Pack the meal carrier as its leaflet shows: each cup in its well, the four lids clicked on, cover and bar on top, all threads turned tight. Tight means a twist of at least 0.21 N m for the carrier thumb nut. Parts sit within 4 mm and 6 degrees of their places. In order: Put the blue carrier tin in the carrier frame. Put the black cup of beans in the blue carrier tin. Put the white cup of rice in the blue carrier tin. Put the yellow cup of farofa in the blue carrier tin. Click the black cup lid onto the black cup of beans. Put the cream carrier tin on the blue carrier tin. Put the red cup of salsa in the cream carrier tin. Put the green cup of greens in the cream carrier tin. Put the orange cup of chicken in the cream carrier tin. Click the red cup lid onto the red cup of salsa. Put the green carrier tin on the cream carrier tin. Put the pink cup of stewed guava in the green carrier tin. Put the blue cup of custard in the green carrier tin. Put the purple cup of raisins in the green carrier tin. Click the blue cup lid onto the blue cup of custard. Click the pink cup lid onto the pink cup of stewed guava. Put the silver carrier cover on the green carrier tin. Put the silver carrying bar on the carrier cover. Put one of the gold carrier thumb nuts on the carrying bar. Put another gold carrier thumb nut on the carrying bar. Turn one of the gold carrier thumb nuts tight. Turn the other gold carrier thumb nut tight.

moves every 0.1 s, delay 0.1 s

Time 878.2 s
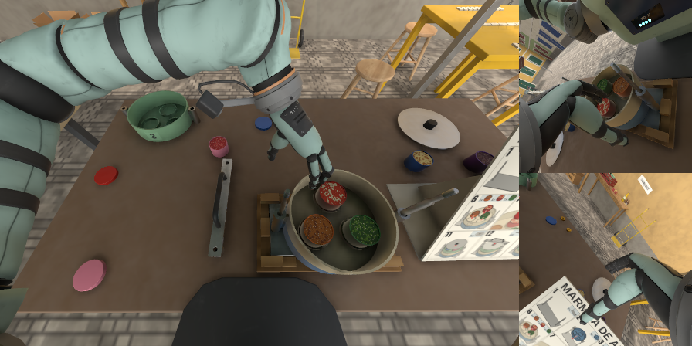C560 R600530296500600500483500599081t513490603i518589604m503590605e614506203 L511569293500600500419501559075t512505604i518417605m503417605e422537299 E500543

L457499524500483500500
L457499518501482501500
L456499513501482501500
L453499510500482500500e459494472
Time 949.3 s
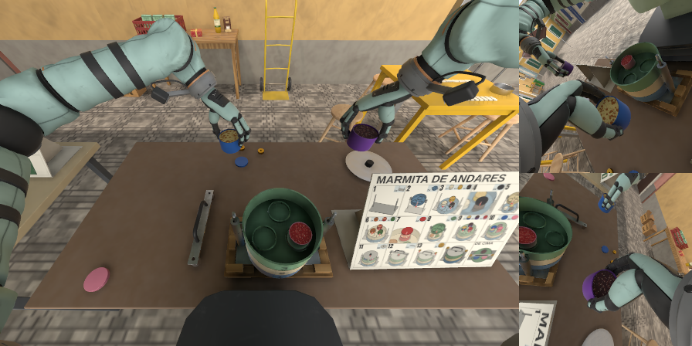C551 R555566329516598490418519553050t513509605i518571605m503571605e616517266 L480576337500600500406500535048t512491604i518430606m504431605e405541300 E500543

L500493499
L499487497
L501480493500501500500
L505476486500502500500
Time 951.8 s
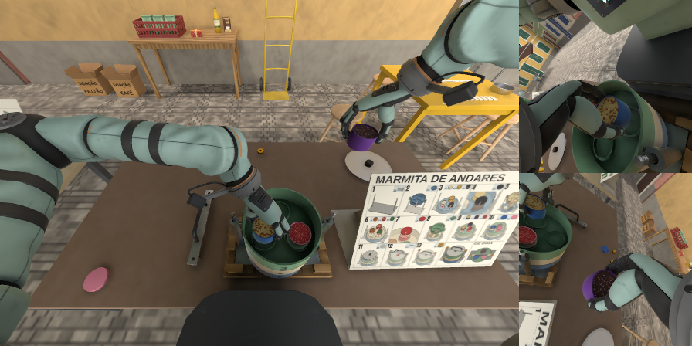C551 R555567329516598490418519553050t513509605i518571605m503571605e615517266 L501598289500600500414500550048t513491605i518431605m504431606e410551303 E500543

L499518499
L499515499
L499510499
L499508499
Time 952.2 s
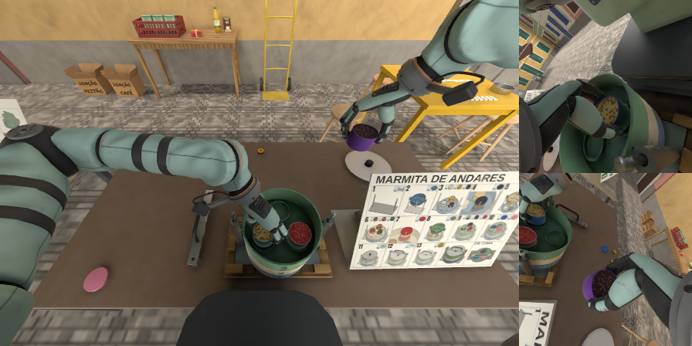C551 R555567329516598490418519553050t513509605i518571605m503571605e615517266 L501605289500600500414500550048t512491604i518431605m504431605e410556303 E500543

L499506499
hold
L499500499t502488499
hold
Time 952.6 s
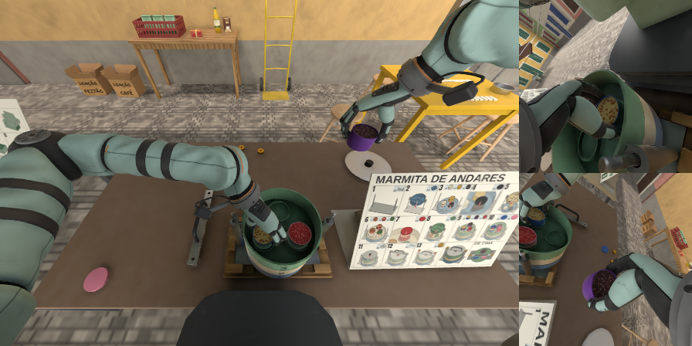C551 R555567329516598490418519553050t513509605i518571605m503571605e615517266 L501609289500600500414500550048t512491604i518431605m504431605e409558303 E500543

hold
Lt501491500i500506500m500503500
Lt500497500i500502500m500501500
Lt499500500i500499500m500499500
Lt499501500i500499500m500499500
Lt500502500i500498500m500498500
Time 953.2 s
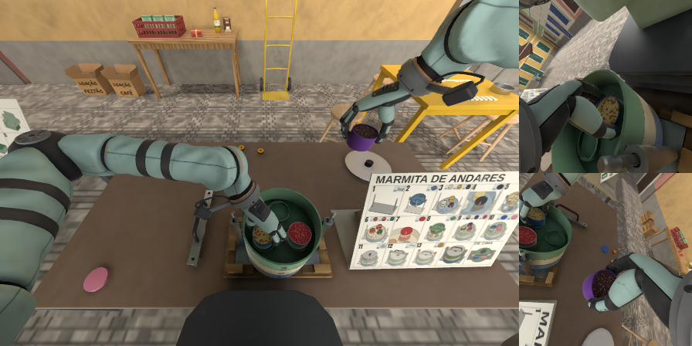C551 R555567329516598490418519553050t513509605i518571605m503571605e615517266 L501609289500600500414500550050t513493605i518429605m503430605e409558303 E500543

Lt500502500i500498500m500497500
Lt500505500i500494500m500494500
L500498499t500510500i500490500m500489500
Lt500510500i500490500m500489500
Rt499512499m501496500
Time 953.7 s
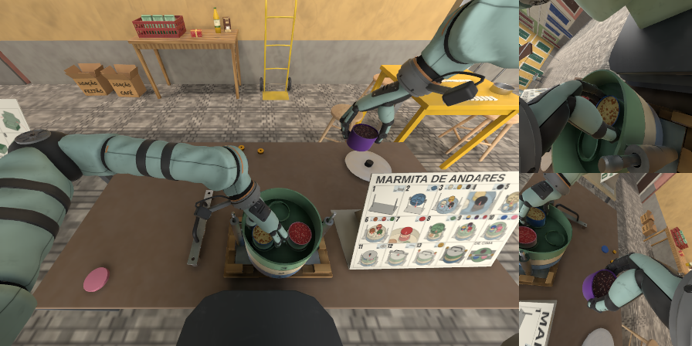C551 R555567329516598490418519553050t513509605i518571605m503571605e615517266 L501609289500600500414500550066t513500605i518421606m503422606e410558303 E500543

Lt500502500
hold
hold
hold
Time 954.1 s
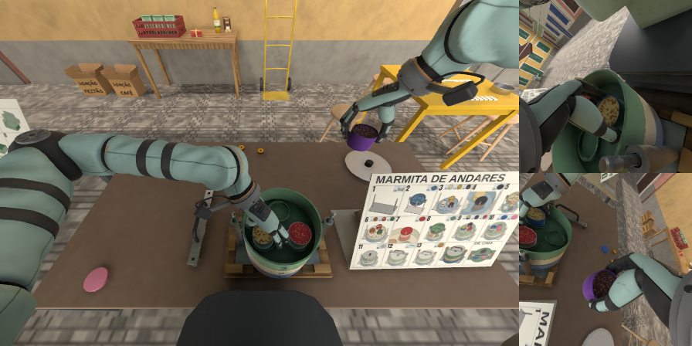C551 R555567329516598490418519553050t511509604i518571605m504572606e615517266 L501609289500600500414500550075t512505605i518417605m503417606e410558303 E500543

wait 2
Rt502511499i499492499m501495499 L499497499
L499493499
L499486499
L499474499500499500500
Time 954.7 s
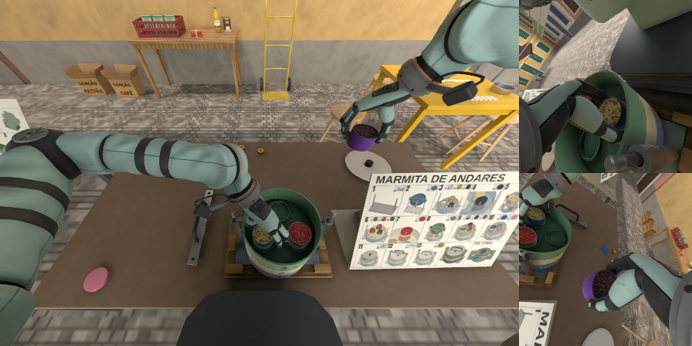C551 R555567329516598490418519553050t512509604i518571605m504571605e615517266 L501607289500600500414500550075t512505605i518417605m503417606e409557303 E500543

L499465502500497500500
L496467515500493500500
L492474528500489500500
L491483531500485500500
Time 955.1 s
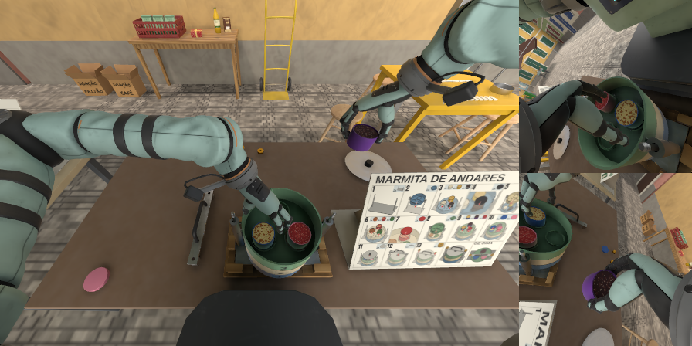C551 R555567329516598490418519553050t513509604i518571605m504571605e615517266 L500594294500600500410500543075t512505605i518417605m503417606e408548303 E500543

L492490530500483500500
L491494531500483500500e490491494
L491496534500482500500
L490497538501482500500
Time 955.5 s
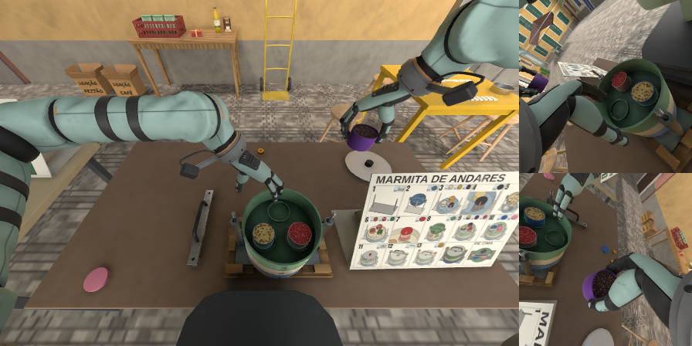C551 R555567329516598490418519553050t513509604i518571605m504571605e615517266 L496590309500600499402500519075t512505605i518417605m503417606e403544300 E500543

L489498542501482500500
L488498545501482500500
R499497499 L488499547501482500500
R498492497500498500500 L488499548501482500500
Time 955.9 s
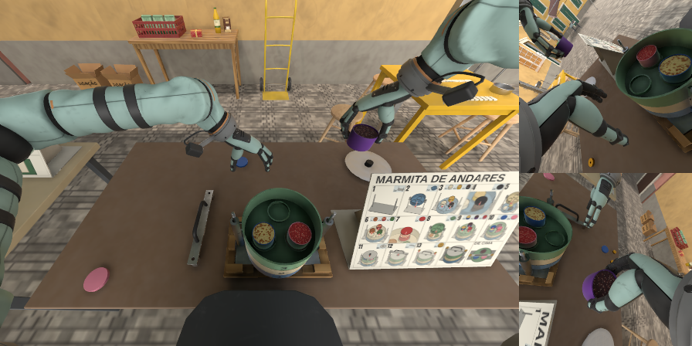C551 R555567329516598490418519553050t513509604i518571605m504571605e615517266 L492589328500600499400500492075t512505605i518417605m503417606e401543299 E500543

R496488494500496500500 L488499547501482500500
R490487484500493500500t502512499i499493500m499496499 L488499547501482500500
R483490474500489499500 L489499547501482500500
R477497466499486499500 L489501545502482500500e514499507
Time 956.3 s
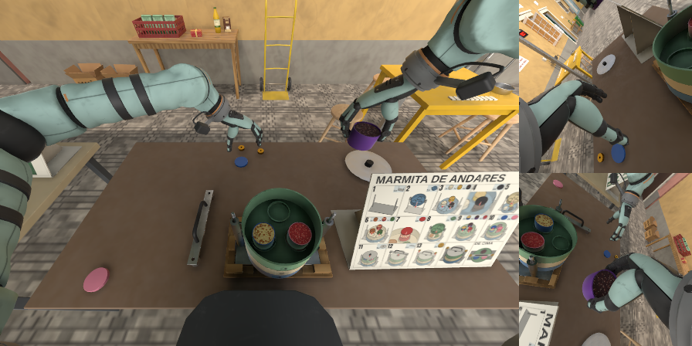C551 R552563324517598492413519546050t513509605i517571605m504571605e615516265 L487589350501600499406500465075t512505605i518417605m503417606e404543300 E500543

R474506460499485499500 L489504542502482500500
R472512459499485500500 L490507538501482500500
R469515461499486500500 L492511534501482501500
R466518468499486500500e487495517 L493516531501482501500
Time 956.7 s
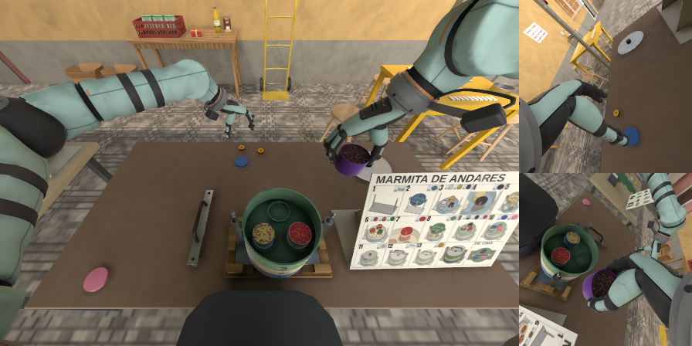C551 R541566308520598495406521526050t514509605i517571605m503571605e615516265 L482592368501600499419500441075t512505605i518417605m503417606e410544303 E500543

R462521476499485500500t499512499e479494527 L493520527502482500500
R459522490499485500500 L494525522502482500500
R457524503500486500500 L495529518501482500500
R460528511500486500500 L497533514501482500500
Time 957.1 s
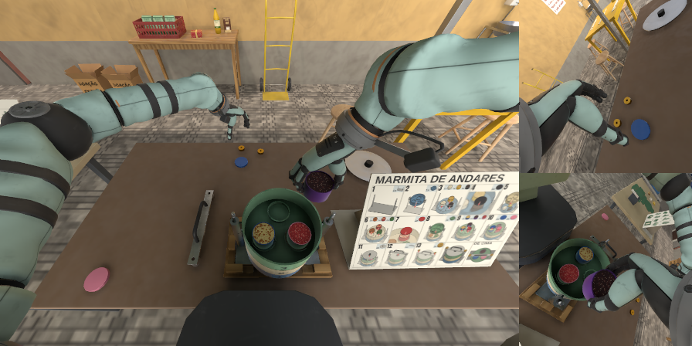C551 R524576301522598499403522504050t513509604i517571605m503571605e607514276 L479602380501600500438500421075t512505605i518417605m503417606e417547306 E500543

R466532513500486500500 L498537510501482500500
R477536510500488500500 L499541505501482500500
R488536504501491501500e484521521 L501543502501483501500e520516504
R495527500 L502543499501484501500
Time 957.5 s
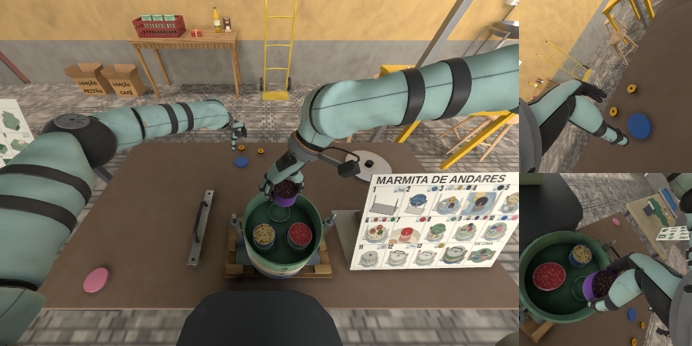C551 R512591306523597502404523485050t513509604i517571605m503571605e593520292 L478620384501600500462500407075t512505605i518417605m503417606e423553307 E500543

R499517499 L502539497501485500500
R500507499 L501529497501489500500
R500501499500500500500 L500518498501493501500
L500508497
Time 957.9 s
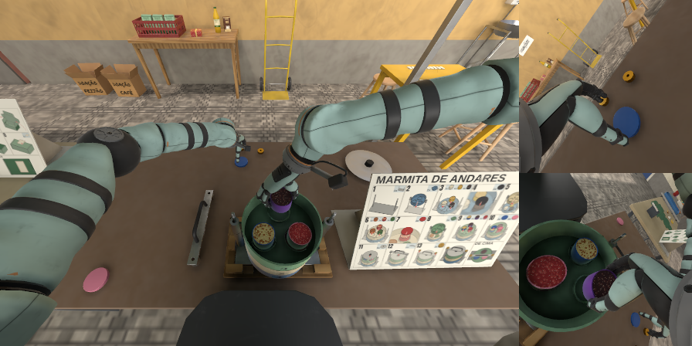C551 R511598306522597504404522483050t513509604i517571605m503571605e590524295 L478635384501600501481501402075t512505605i518417605m503417606e430560308 E500543

hold
L500499498500500500500
hold
hold
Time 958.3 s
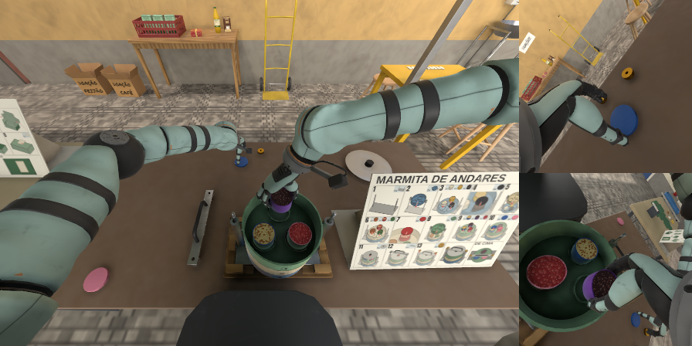C551 R511598306522597504404522483050t513509604i517571605m503571605e590525295 L478636384500600501482501402075t512505605i518417605m503417606e431562308 E500543

hold
hold
L500498498
L501498497
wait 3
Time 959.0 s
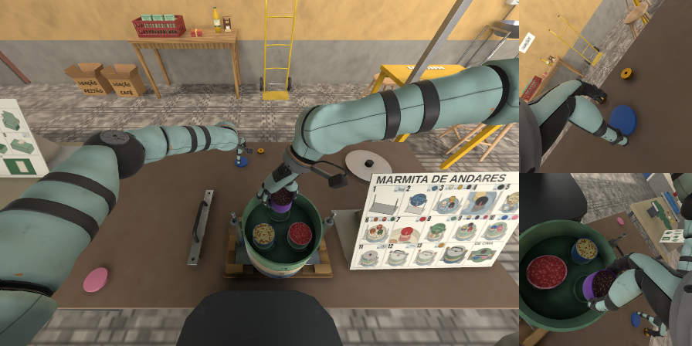C551 R511598306522597504404522483050t513509604i517571605m503571605e590525295 L479636384500600501482501402075t512505605i518417605m503417606e431561308 E500543

R500504498
R500509498
R500515498
R499518498t499511499i500492500m501495500
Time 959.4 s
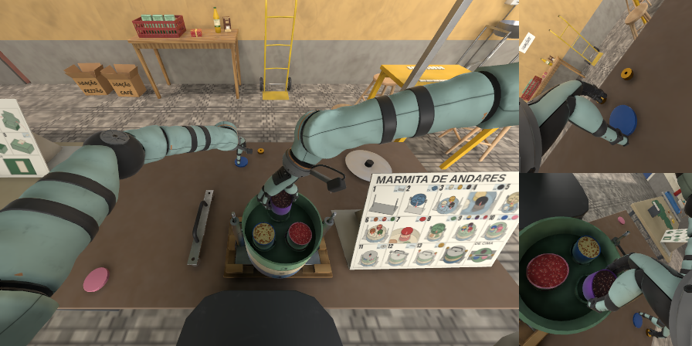C551 R511601306522597504404522483050t513509604i517571605m503571605e590526296 L479636384500600501482501402075t512505605i518417605m503417606e431561308 E500543

R499515498
R500510499
R500508499
R500506499
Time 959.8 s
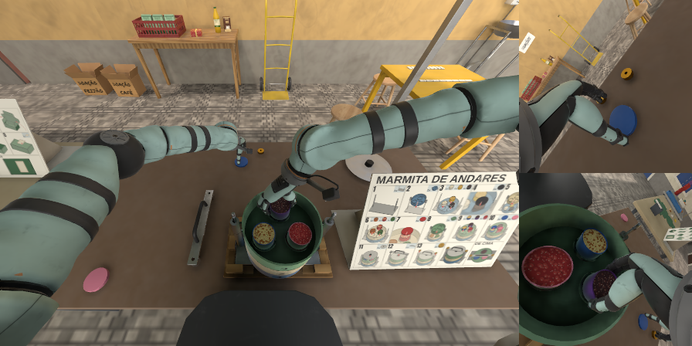C551 R511608306522597503404522483050t512509604i517571606m504572605e589530298 L479636384500600501482501402075t512505605i518417605m503417606e431561308 E500543

R500503499
hold
hold
R500499500500500500500t501512499m500497500 L500498499
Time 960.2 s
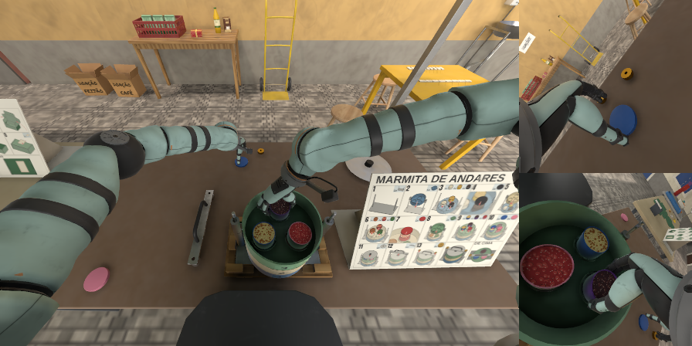C551 R511609306521598504404522483049t511509604i517570606m504571605e589531299 L479636384500600501482501402075t512505605i518417605m503417605e431562308 E500543

hold
R500499499
hold
R500498499500500500500
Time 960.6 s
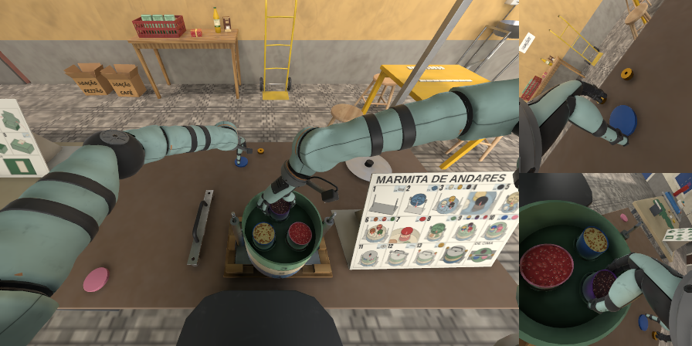C551 R511608306521598504404521483050t512509604i517570606m504571605e589531298 L479636384500600501482501402075t512505605i518417605m503417606e431561308 E500543

hold
hold
hold
Rt502511499i500493499
Rt501505500i500497500m500498500
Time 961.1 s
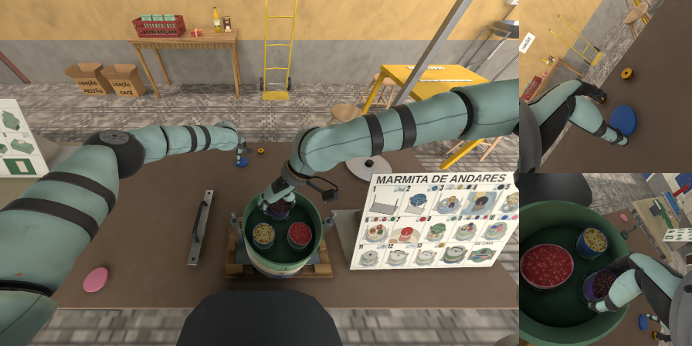C551 R511608306521598504404521483050t512509604i517571606m504571605e589531298 L479636384500600501482501402075t512505605i518417605m503417605e431561308 E500543

Rt499500500i500500501m500501500 L499498498
R500494498500500499500t499499500i500501500
R500487498t499498500i500501500m500502500
R500473499500502499500t500498500i500502500m500502500
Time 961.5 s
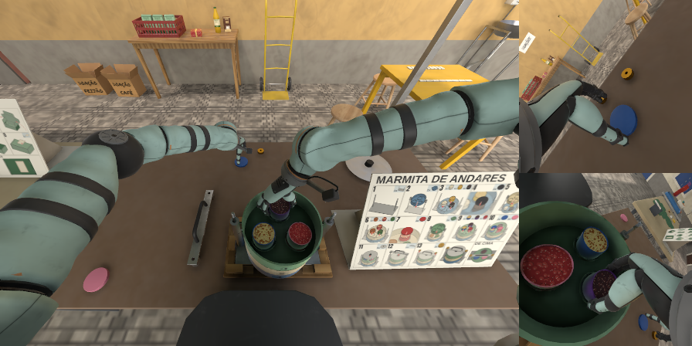C551 R511608306521598503404522483052t512508604i518572606m504573605e589530298 L478636384500600501482501402075t512505605i518417605m503417605e431561308 E500543

R503462501500505500500t500496500i500503500m500504500
R510462506500509501500t501494500i500505500m500504500
R519468511500514502500i500503500
R525475515500517503500
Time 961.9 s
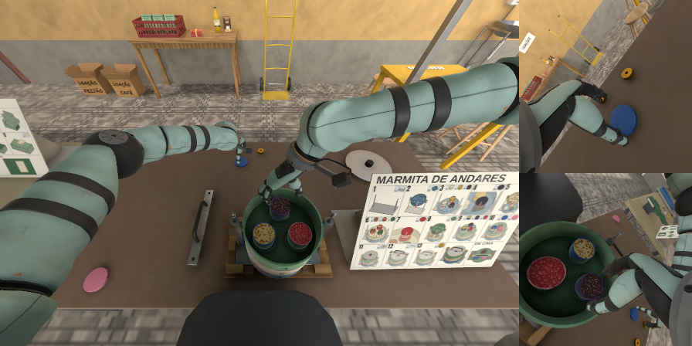C551 R513594308521598502403521491059t512504604i518575606m504576605e593523293 L479636384500600501482501402075t512505605i518417605m503417606e431561308 E500543

R528481517500518502500i500501499
R532484520501518502500
R536485521501518502500e523497476
R541485519501518502500e523498473
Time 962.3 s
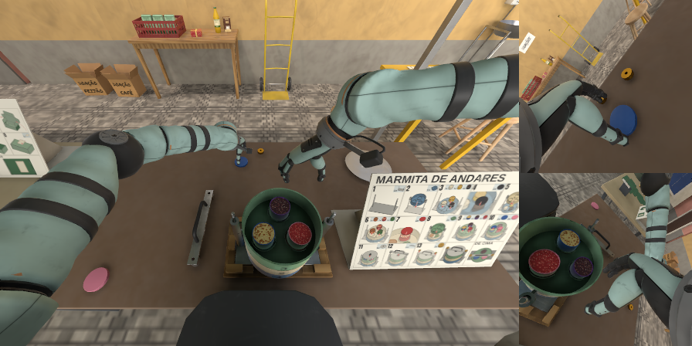C551 R525585315517599497403517517064t512501604i518577605m504577605e604521283 L478636384500600501482501402075t512505605i518417605m503417605e431561308 E500543

R545485515501518502500
R544487509501518502500
R541489504501517501500
R539490501501517501500
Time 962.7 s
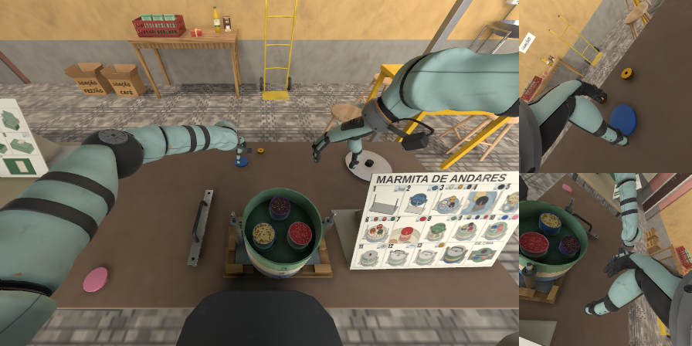C551 R544579322511599494411513544064t513501604i518578605m504577605e615521269 L478636384500600501482501402075t512505605i518417605m503417606e431561308 E500543

R538490499502518501500 L499499498
R540490496502518501500
R542490493502518501500
R543490492502518501500
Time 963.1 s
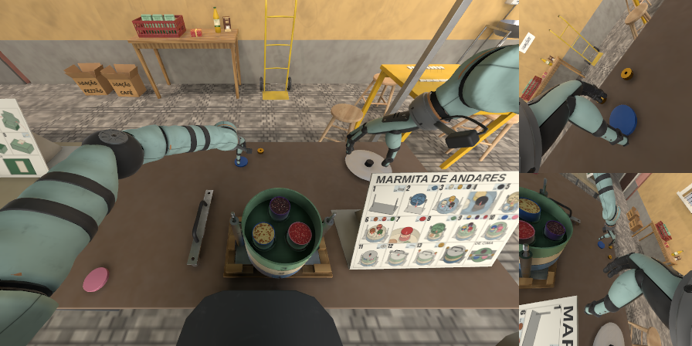C551 R562575322507600494426509566064t513501604i518578605m504577605e624524254 L478636384500600501482501402075t512505605i518417605m503417605e431561308 E500543

R542491491502518501500
R539492490502518501500
R537494491501518500500
R533496492501519500500
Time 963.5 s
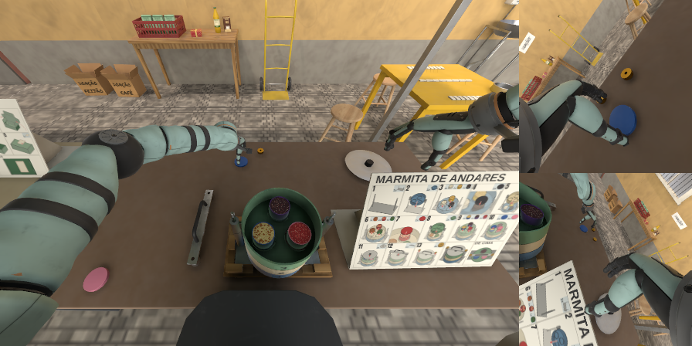C551 R581572319503600496447504585064t513501604i518578605m504577605e628529237 L478636384500600501482501402075t512505605i518417605m503417605e430561308 E500543

R530498493502518501500
R529502493502516501500e501509481
R529507493502514500500e501510483
R520510494502510500500
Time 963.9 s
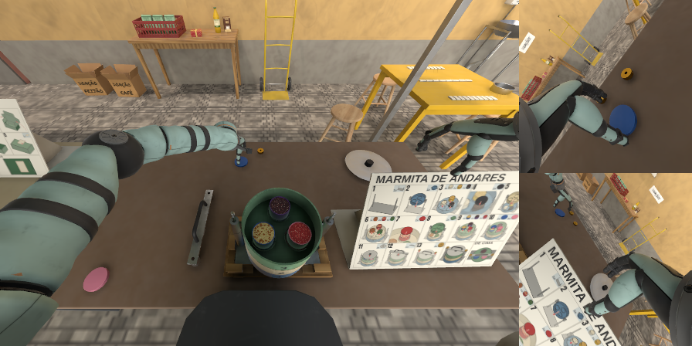C551 R596572316500600498472502596064t513501604i518578605m504577605e629533226 L478636384500600501482501402075t512505605i518417605m503417606e431561308 E500543

R509510496501507499500
R502506498
hold
R498498500500500500500
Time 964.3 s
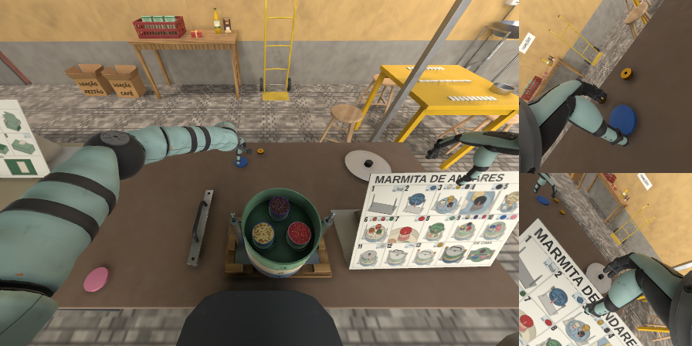C551 R602577315500600500483500598064t513501604i518578605m504577605e629535222 L478636384500600501482501402075t512505605i518417605m503417606e431562309 E500543

hold
Lt500498500i500502500m500502500
R499498498 L499501499t500495501i499504501m500501500
L498506499t500499500i500501500m500501500
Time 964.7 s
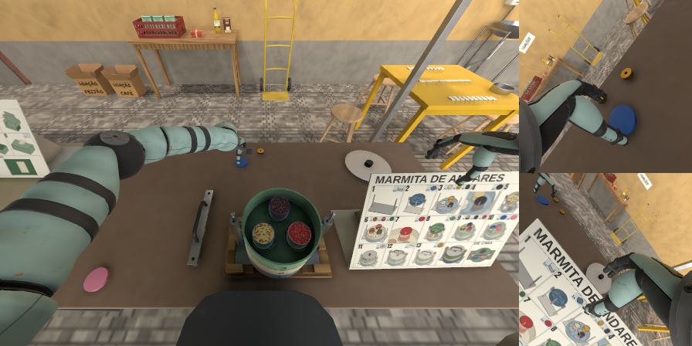C551 R602577315500600500483500599064t513501604i518578605m504577605e629535222 L478636384500600501482501402073t513503605i518418605m503417605e431562308 E500543

R499498499 L498513499t500495501i500504501m500502500
L498517499t500488501i500508501m500504500
L499515499t500501500i499500500m500501500
L499512498t500496500i500502500m500502500
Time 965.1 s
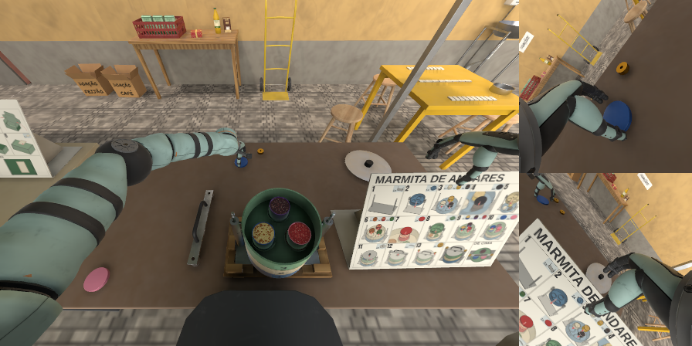C551 R602577315500600500483500599064t513501604i518578605m504577605e629535222 L478643385500600501482501402061t513496606i518424607m503420605e432566308 E500543

L499508498t500507499i500494499m500498500
L499506498t500505499
Lt500506499i500496499
Lt500506499
